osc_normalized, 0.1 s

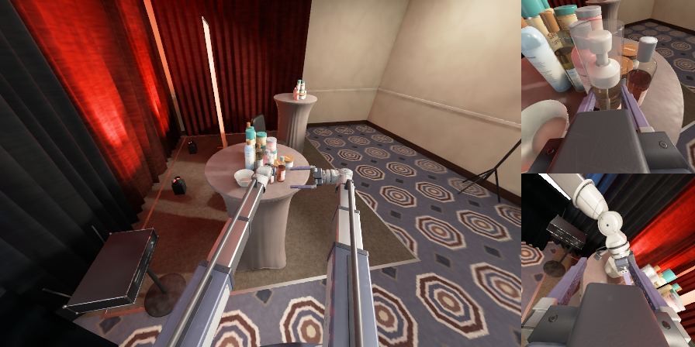R 699 -279 176, 31 94 -15, 78 -16 61, 80. L 900 -213 105, 83 -34 -45, -38 -93 0, 44. Camera 48 -16 690, 80 -13 -58, -16 -99 0

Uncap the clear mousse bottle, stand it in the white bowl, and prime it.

[0.000, 0.000, 0.000, 0.000, 0.000, 0.000, -1.00, -0.030, 0.011, 0.030, -0.003, -0.029, -0.014, 0.05]
